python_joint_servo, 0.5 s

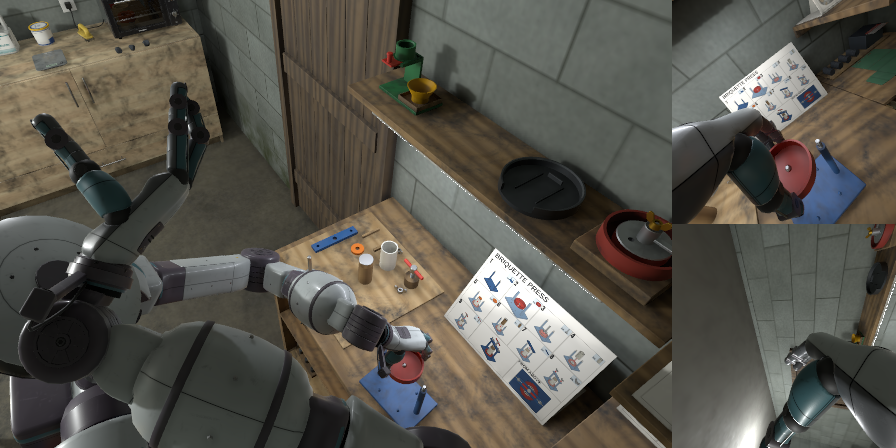R joints 123 31 -23 140 -128 83 6, 231 -14 1047, 2 80 60, 100 2 -5, 119, tips 21 -14 152, 30 130 154, 6 130 155. L joints 66 16 -61 108 23 -99 62, 655 -112 207, 0 -1 -100, -100 7 0, 91, tips 22 -3 154, 30 -116 155, 6 -113 155. Torso joints 541. Base. Camera 249 -516 1331, 31 61 -73, 89 -46 -1
right.servo_j([2.155, 0.541, -0.398, 2.450, -2.236, 1.442, 0.111])
right.gripper.move(0.119)
right.move_thumb(0.021, -0.014, 0.152)
right.move_index(0.030, 0.130, 0.154)
right.move_middle(0.006, 0.130, 0.155)
left.servo_j([1.158, 0.273, -1.071, 1.883, 0.407, -1.725, 1.082])
left.gripper.move(0.091)
left.move_thumb(0.022, -0.003, 0.154)
left.move_index(0.030, -0.116, 0.155)
left.move_middle(0.006, -0.113, 0.155)
torso.move(0.541)
base.move(0.000, 0.000, 0.000)

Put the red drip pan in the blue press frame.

right.servo_j([2.157, 0.540, -0.399, 2.450, -2.237, 1.443, 0.112])
left.servo_j([1.034, 0.304, -1.157, 1.792, 0.284, -1.526, 1.117])
left.gripper.move(0.076)
left.move_thumb(0.023, -0.026, 0.154)
left.move_index(0.029, -0.099, 0.156)
left.move_middle(0.006, -0.107, 0.155)
